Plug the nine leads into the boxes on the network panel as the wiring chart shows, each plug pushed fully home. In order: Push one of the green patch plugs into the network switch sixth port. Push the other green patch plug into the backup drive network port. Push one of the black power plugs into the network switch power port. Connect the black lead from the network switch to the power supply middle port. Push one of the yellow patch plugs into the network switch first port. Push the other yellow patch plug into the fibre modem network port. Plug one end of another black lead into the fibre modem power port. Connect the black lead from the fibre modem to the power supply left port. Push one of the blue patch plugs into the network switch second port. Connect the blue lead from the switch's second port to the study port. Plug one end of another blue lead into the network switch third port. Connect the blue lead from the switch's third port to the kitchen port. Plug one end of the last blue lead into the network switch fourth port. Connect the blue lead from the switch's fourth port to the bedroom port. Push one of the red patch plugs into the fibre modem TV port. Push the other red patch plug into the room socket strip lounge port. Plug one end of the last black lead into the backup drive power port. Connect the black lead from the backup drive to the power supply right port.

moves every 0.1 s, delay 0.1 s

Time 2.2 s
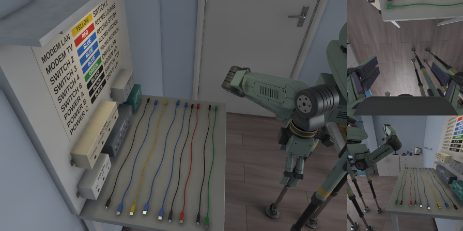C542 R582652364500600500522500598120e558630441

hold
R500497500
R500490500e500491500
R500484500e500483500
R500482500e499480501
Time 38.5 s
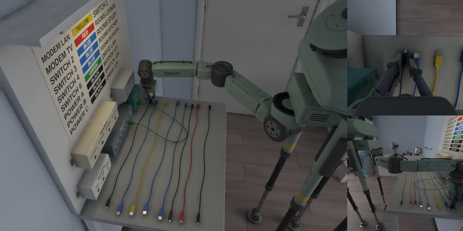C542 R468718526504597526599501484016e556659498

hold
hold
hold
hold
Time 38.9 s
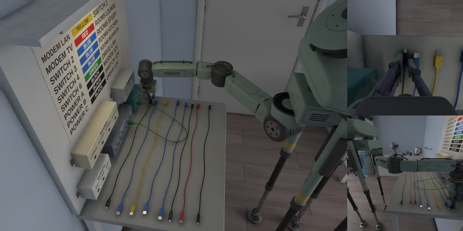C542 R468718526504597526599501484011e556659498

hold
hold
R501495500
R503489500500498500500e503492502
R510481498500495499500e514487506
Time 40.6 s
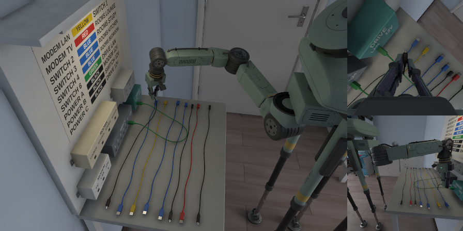C542 R474693505485596523584500554011e572645504

R496500470499481500500e500500500
R496500470500480500500e498502500
R497501470500481500500e497504500
R497502470500481500500e498504500
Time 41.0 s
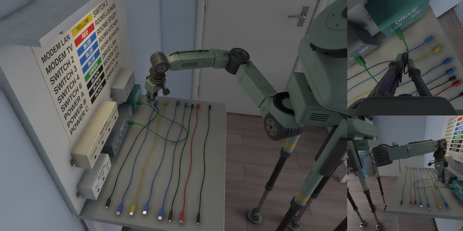C542 R473693492479596518565500576011e572645504

R496503471500481500500e495504499
R494505472499480500500e492505498
R490509476499480500500
R484515487500482500500
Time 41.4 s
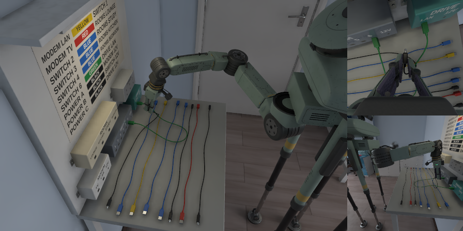C542 R471694479475596511540500591011e570647504

R478519496500485500500
R479516500500490500500
R484510502500495501500
R490504502500498501500
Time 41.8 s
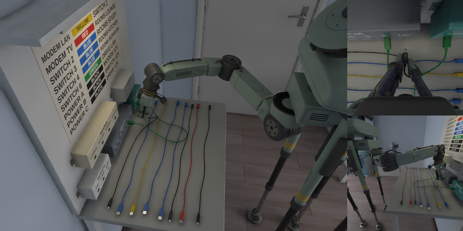C542 R463701476474596505519500598011e563653502

R495501501
R498500501
hold
hold
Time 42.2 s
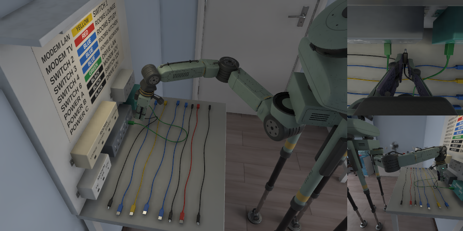C542 R460702476473596504517500599011e562654501

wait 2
R499500500
R497500500
R496500500
R495500500
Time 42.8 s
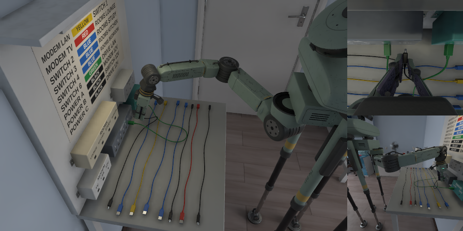C542 R459702476473596504517500598011e561654501

R495500501
R495500501
R495500501
R494500501
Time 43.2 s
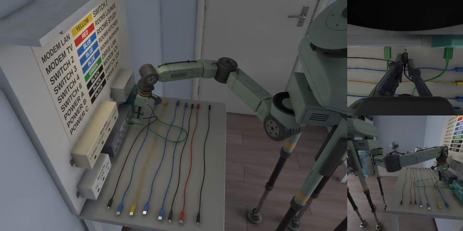C542 R457702477473596504517500598011e559655500

R494500501
R493500501e497495497
R492500502e496497497
R491500502e495501497
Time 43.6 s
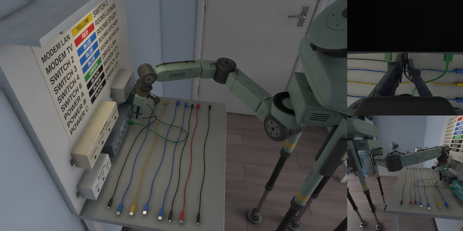C542 R456702477474597504517500599011e558654499

R491501502e497501498
R492501502
hold
hold
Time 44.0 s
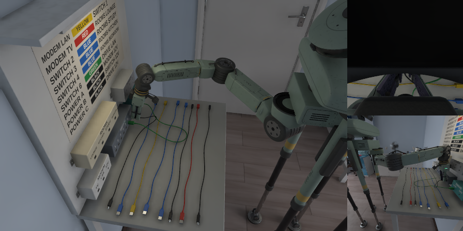C542 R455702477475597504517500599011e556654498

R497500501
R500500500501500502510
hold
hold
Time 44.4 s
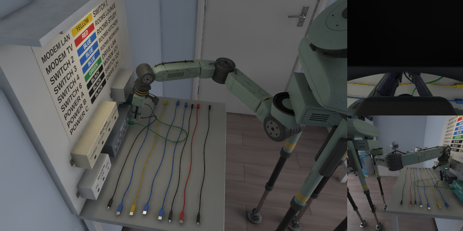C542 R455702477474596505517500599012e557654498

hold
R501500500
R503497500
R506492499
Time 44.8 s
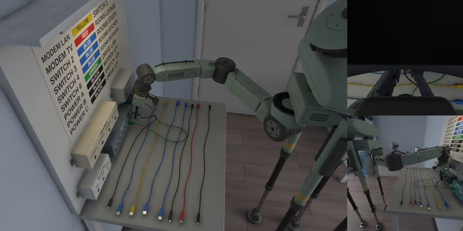C542 R455702477473596505517500599021e557654499

R513485498500499500500
R519481496499498500503
R525482492499495500500
R527485486500491500500e520491509
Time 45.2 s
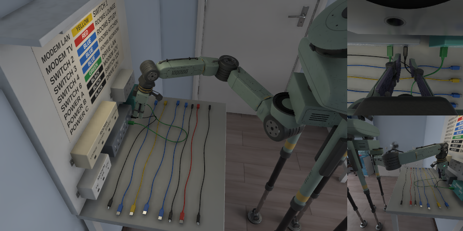C542 R460696476473596504516500599022e562652501

R519490476500487499500e510494504
R508494466500484499500e497498498
R499499457500482499500e484502492
R493500453500481499500e478501488
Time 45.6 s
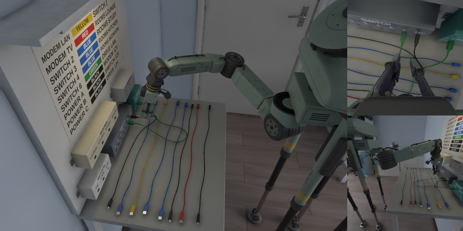C542 R468692466473596499497500600024e566649503

R491501452500481499500e476501486
R490501452500481500500e474502484
R490501453500482500500e476503484
R490500452499481500500e474502481
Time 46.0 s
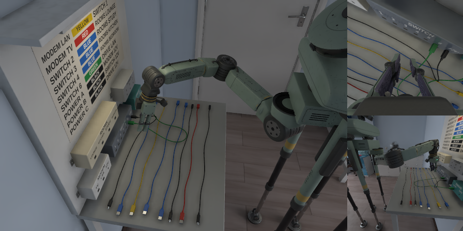C542 R464692446475596493470499595024e556650497

R490500452499481500500
R490501452500481500500
R490501452500482500500
R490501451500482500500e474500472
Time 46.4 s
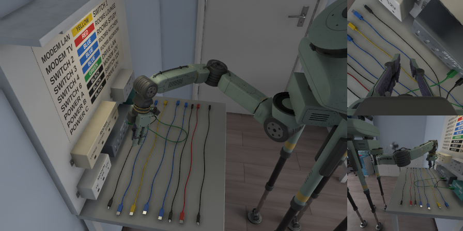C542 R460692425478597485444500583024e544651488

R491501453500482500500
R491500452500481501500
R490501453500482501500
R490501452500481500500e477502463
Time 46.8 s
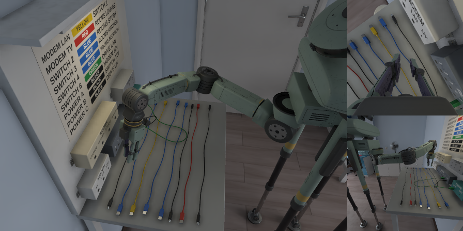C542 R456692405483597480424500565024e532652475

R490500452500481500500e479500461
R490501453499482501500e481501461
R488505458500483501500e484502460
R486509464500484500500
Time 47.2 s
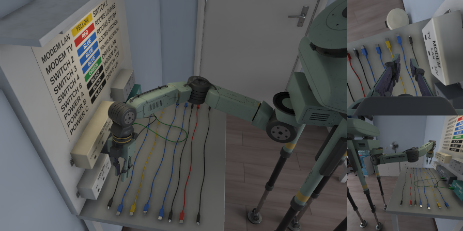C542 R451693384490597476409500541024e523653458

R485513478500488500500
R486515490500491501500
R490512497500495501500
R495507499
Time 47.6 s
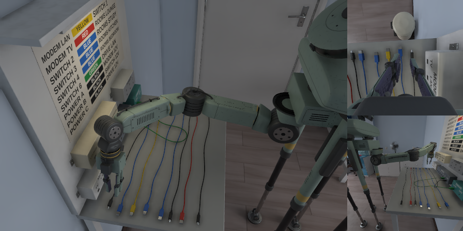C542 R445698373495597475402501522024e518656443

R498502501
hold
hold
hold
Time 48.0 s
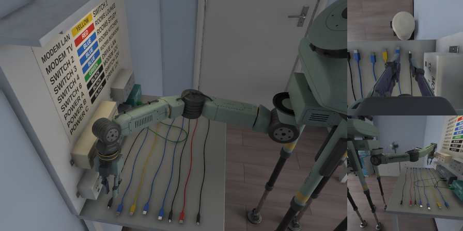C542 R444700373495597475402500520024e517657442

R499505501500500501500
R497511502500499503500
R496518504500499505500
R495523505501499506500
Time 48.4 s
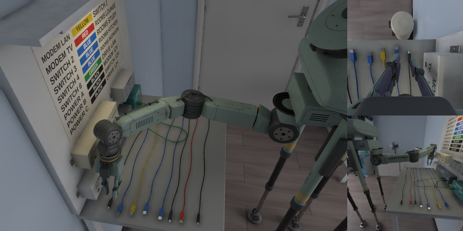C542 R443703374492597475402497520024e518658443

R494524505501498505500e501508508
R494523504501498505500
R497519502
R499515501
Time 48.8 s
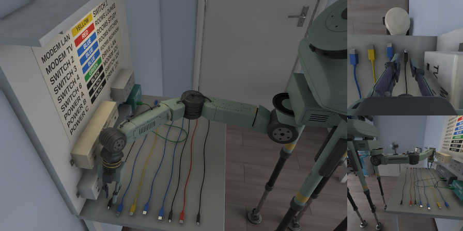C542 R441713375485596476402489517024e518663448

R500511501
R500508501500500500497
R501504500500500499500
R502501500499500497493
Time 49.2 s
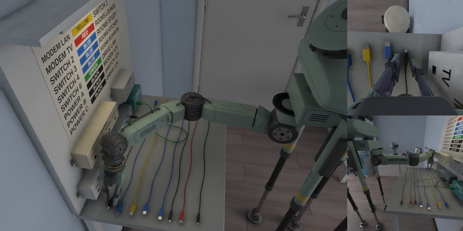C542 R441717376485596476402489517023e518666448

R503501499499500495500
R504502499499500493500
R504502499499500494500
R502501499499500496500
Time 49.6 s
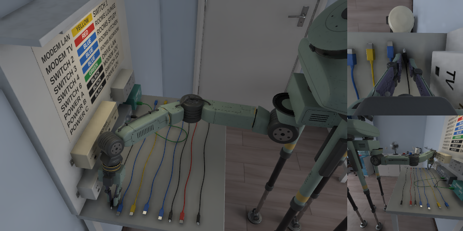C542 R442718375493597475402498518017e518666446

R501501500
R500501500500500500497
hold
R500501500500500500483
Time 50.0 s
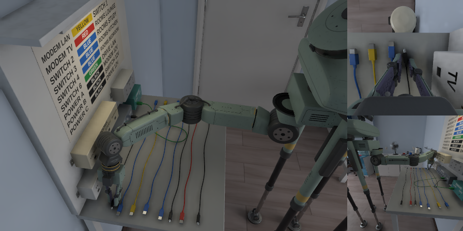C542 R442718375495596474402500517016e518667445

hold
hold
hold
hold
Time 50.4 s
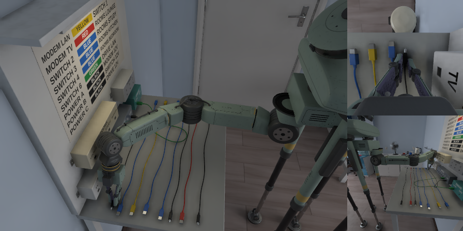C542 R442718375495596474402500517011e518667445

hold
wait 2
R500495500
R502489500500501500500
R507477499500503500500e502485506
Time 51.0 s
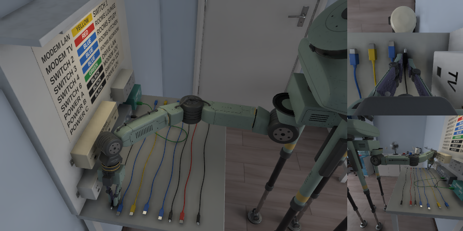C542 R442717375495596474402500518011e518667445

R513468499500505500500
R518464505500508500500
R520466513500512499500
R517470528500515499500e514484533
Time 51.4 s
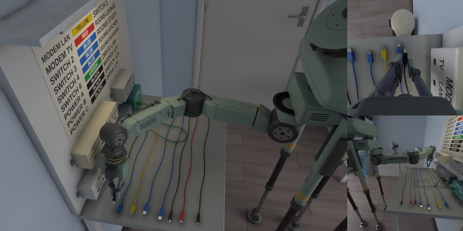C542 R447705376493596475403499525011e519660450

R514476540500516499500e517486537
R511480548499517499500e521487540
R510482549499518499500e522488537
R509482550500518499500e524489535
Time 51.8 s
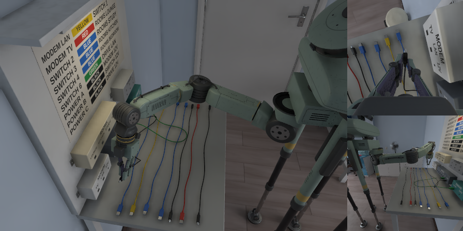C542 R454694391487596477412499547011e527654466

R509482550500518500500e524490532
R510482551500518500500e525490530
R510482550500518499500e526488527
R510482549500517499500
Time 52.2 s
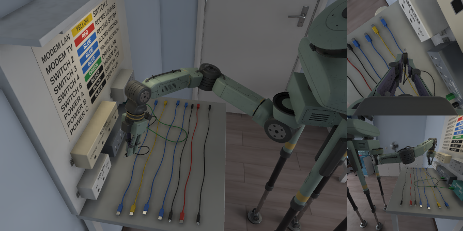C542 R458686413481596481428500570011e538649481

R510482550500518499500
R509482551500518500500e527490521
R509482549500517500500e526488518
R510482550501518500500e526488516
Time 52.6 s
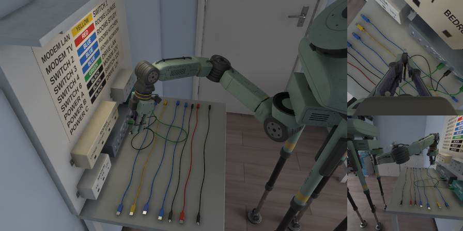C542 R463678434477596486449500586011e549645491

R510482550501518500500e525489514
R509482549500518500500e524490512
R509482550500518500500e522490510
R509482548500517500500e521490508
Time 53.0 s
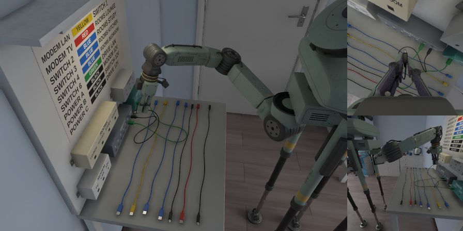C542 R467670456473596493474500597011e561640497

R509483549500518500500e519489506
R506486546501518500500e515492504
R500492540501516500500e507494501
R490503530501513500500e497498498
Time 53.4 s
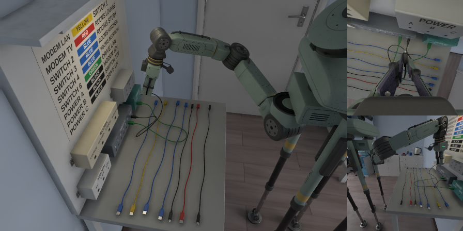C542 R471663477472596500500500600011e569637500

R482512519500510500500e489503496
R480514509500507500500
R483509504
R490504501501501501500
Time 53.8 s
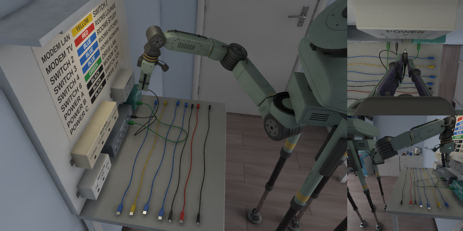C542 R465666486473596504516501599011e565637499

R495501500
R498500500
hold
hold
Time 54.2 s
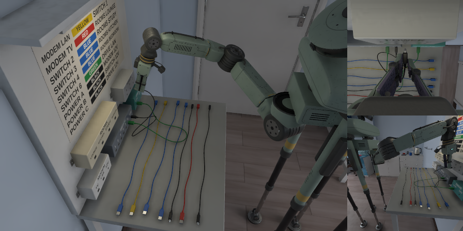C542 R462667487472596505517500599011e563638498

hold
R499500500
R497500500
R496500500
R495500500
R495500501
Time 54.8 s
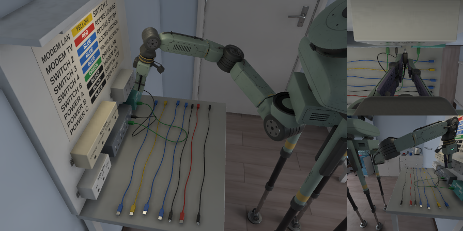C542 R461667487473596505517500599011e562638497

R495500501
R495500501
R495500501
R494500501
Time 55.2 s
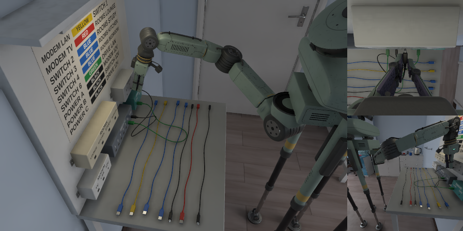C542 R459667487473596505517500599011e560638496

R493500501
R492500501
R491500501
R491501501
